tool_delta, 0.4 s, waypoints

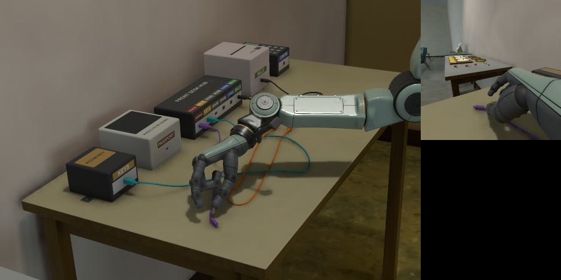R -27 769 1336, -6 77 -64, -94 -26 -21, 0, tips 17 53 145, 27 94 150, 7 49 77, -13 45 71. Base. Camera 805, -2 42 91, 100 5 0

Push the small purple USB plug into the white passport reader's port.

R505492522499499500500t500500500m500500500r500500500 B500500500
